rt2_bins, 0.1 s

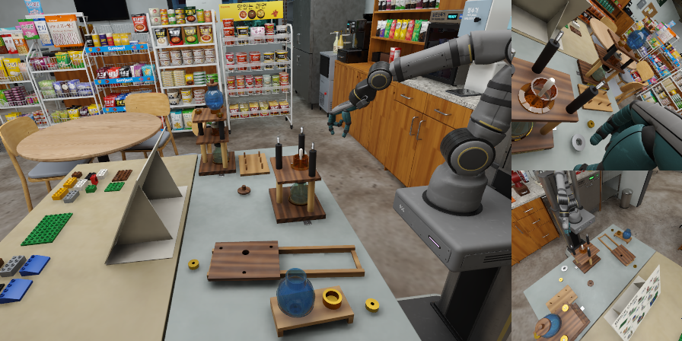R 324 -228 260, 0 0 -100, 66 -75 0, 16, tips 13 19 105, 13 60 105, 5 37 62. Base. Camera 675 671 615, -7 -89 -46, -99 11 -5

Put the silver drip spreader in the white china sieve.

0 128 128 128 128 128 128 203 128 128 128 128 128 128 128 128 128 120 127 128
